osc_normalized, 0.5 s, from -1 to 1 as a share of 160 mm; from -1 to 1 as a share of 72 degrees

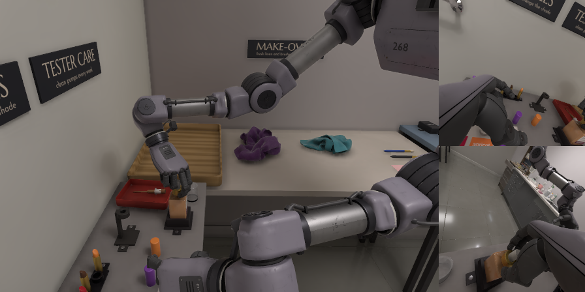R 538 -295 116, 0 0 -100, -37 93 0, 33, tips 15 23 124, 23 71 125, 5 71 125, -11 40 66, -27 38 59. L 618 -21 146, -12 -81 -57, -99 15 0, 46, tips 15 -4 124, 24 -88 126, 5 -43 74, -11 -40 66, -27 -38 59. Base. Camera 708 368 574, -37 -82 -43, -91 40 2

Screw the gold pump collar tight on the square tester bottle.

[0.000, 0.001, 0.002, 0.000, -0.001, -0.029, 0.52, -0.001, 0.031, 0.000, 0.001, -0.036, 0.000, 0.000, -0.026, 0.000, 0.000, 0.000, 0.000, 0.000, 0.000, 0.000, 0.000, 0.000, 0.000, 0.000, 0.000, 0.000, 0.03, 0.000, 0.000, 0.000, 0.000, 0.000, 0.000, 0.000, 0.000, 0.000, 0.000, 0.000, 0.000, 0.000, 0.000, 0.000, 0.000, 0.000, 0.000]
